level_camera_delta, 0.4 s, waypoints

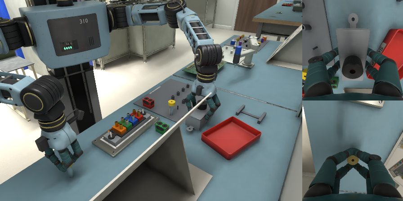R -244 449 397, 0 100 0, 89 0 -46, 0, tips 19 -3 130, 19 4 130, -19 4 130, -19 -2 129. L 178 459 644, 0 100 0, 78 0 -62, 51, tips 18 34 130, 19 -34 131, -19 -34 131, -19 34 131. Base. Camera 508, -1 53 85, 100 2 0

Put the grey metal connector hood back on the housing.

R499500500t500504498i500491495m500494497r500506497 L480430500500501500485t500482496i500526494m500525494r500474494 B500500500
